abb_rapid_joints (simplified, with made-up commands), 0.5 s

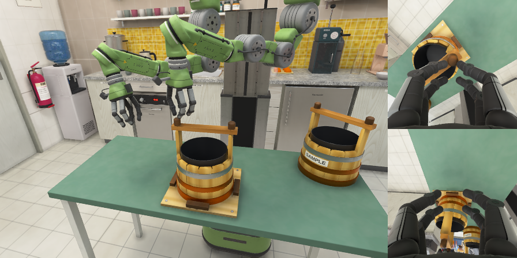R joints 40 -3 79 35 87 -155 -145, 467 -419 1043, 13 31 -94, -99 3 -13, 40, tips 19 -28 146, 18 28 147, -18 28 146, -18 -28 146. L joints -44 39 52 19 124 142 -142, 494 -201 1102, 0 1 -100, -65 -76 0, 16, tips 18 15 146, 18 -17 147, -18 -16 146, -18 16 146. Torso joints 793. Base. Camera 1164 20 1370, -87 -23 -43, -24 97 -4
T_ROB_R: MoveAbsJ [40.2,-3.3,79.2,35.2,87.0,-155.1,-145.1], v10, fine, tool0;
T_ROB_R: g_MoveTo 39.9;
T_ROB_R: Set_thumb [18.7,-28.0,146.3];
T_ROB_R: Set_index [18.4,27.9,146.8];
T_ROB_R: Set_middle [-18.4,27.9,146.5];
T_ROB_R: Set_ring [-18.4,-27.6,146.2];
T_ROB_L: MoveAbsJ [-44.0,39.1,51.6,18.9,124.5,141.9,-142.3], v10, fine, tool0;
T_ROB_L: g_MoveTo 16.1;
T_ROB_L: Set_thumb [18.4,15.4,146.2];
T_ROB_L: Set_index [18.4,-16.7,146.5];
T_ROB_L: Set_middle [-18.4,-16.3,146.3];
T_ROB_L: Set_ring [-18.4,15.5,146.5];
Set_torso [793.4];
Set_base [0.0,0.0,0.0];

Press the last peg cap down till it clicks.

T_ROB_R: g_MoveTo 39.5;
T_ROB_R: Set_thumb [18.7,-27.4,146.3];
T_ROB_R: Set_index [18.4,27.9,146.9];
T_ROB_R: Set_middle [-18.4,27.6,146.2];
T_ROB_R: Set_ring [-18.4,-27.7,146.1];
T_ROB_L: g_MoveTo 0.4;
T_ROB_L: Set_thumb [18.4,7.6,146.3];
T_ROB_L: Set_index [18.4,-7.5,146.6];
T_ROB_L: Set_middle [-18.4,-9.0,146.3];
T_ROB_L: Set_ring [-18.4,6.5,146.5];
Set_base [0.0,0.1,0.0];
